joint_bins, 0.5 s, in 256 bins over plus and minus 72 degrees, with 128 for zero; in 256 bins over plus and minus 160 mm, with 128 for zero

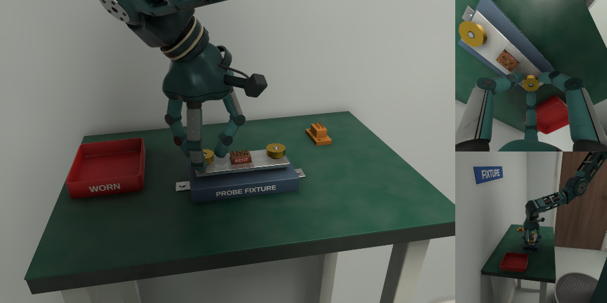R joints -63 29 49 -38 -91 -69, 332 351 58, 0 1 -100, -72 70 1, 35, tips 0 -26 153, 22 13 153, -23 13 152. Torso joints 823. Base. Camera -102 129 326, 81 34 -48, 37 -93 -4

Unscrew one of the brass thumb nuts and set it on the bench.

129 136 113 135 121 148 14 128 144 119 109 117 116 147 118 116 128 128 128 128
